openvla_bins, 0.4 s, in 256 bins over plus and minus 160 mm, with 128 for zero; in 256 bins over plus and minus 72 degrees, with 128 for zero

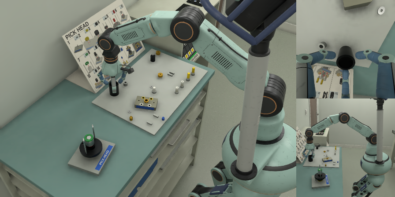R -157 -58 1462, -1 71 70, -78 44 -45, 54, tips 0 -35 136, 30 18 136, -30 17 136. Base. Camera 1041, 1 -71 -70

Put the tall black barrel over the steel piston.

128 130 130 128 128 128 97 128 128 128 128 128 128 128 128 128 128 128 128
